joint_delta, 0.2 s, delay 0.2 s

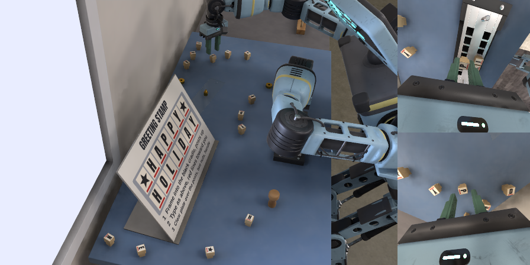R joints 129 43 -100 57 -82 89 -122, 641 -418 63, 0 0 -100, 71 70 0, 35. L joints 132 14 -91 119 100 -86 8, 351 -2 77, 0 0 -100, -99 12 0, 21. Torso joints 348. Base. Camera 563 1089 1033, 6 -72 -69, -99 -10 2

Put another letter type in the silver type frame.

L489501490505484507509489 B500500500
